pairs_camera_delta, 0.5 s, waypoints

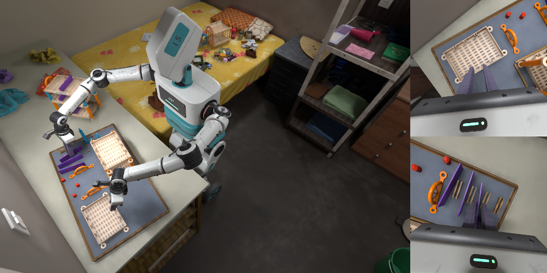R -783 94 1364, -16 71 68, -76 -53 37, 16. L -441 327 1122, -38 63 68, -28 -77 57, 27. Base. Camera 1218, 3 -60 -80

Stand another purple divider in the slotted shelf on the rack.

R: position x=+0 y=-6 z=-8 grip=-16 | L: position x=+0 y=+8 z=-4 rotation rx=-0.1 ry=-1.3 rz=-1.2 | base forward=+0 left=+0 turn_left=+0.0
